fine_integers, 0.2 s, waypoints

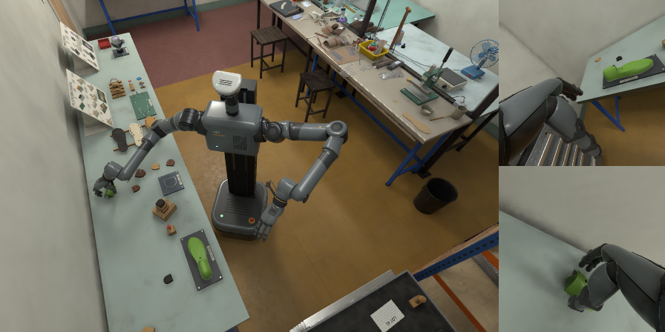R 374 -686 834, -2 0 -100, 30 -95 0, 64, tips 17 9 124, 27 88 125, 6 91 125, -13 40 67. L 504 232 1014, 16 -7 -98, -89 42 -17, 96, tips 17 13 122, 29 -106 123, 6 -107 125, -18 -107 121. Base. Camera 1005 244 2168, -58 -10 -81, -17 99 0
37413,-68641,83362,31025,4845,-275,6412,1663,859,12367,2730,8782,12479,560,9060,12486,-1310,4018,6677,50414,23201,101423,-16246,25661,-2199,9600,1685,1264,12196,2906,-10598,12349,560,-10690,12459,-1799,-10701,12100,0,0,0

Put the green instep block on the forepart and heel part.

37422,-68536,81653,30980,4840,-160,6527,1666,571,12355,2733,8710,12472,560,8788,12487,-1302,4023,6653,50437,23160,101491,-16247,25664,-2201,9600,1685,1264,12196,2906,-10598,12349,560,-10690,12459,-1799,-10703,12099,55,-2,6
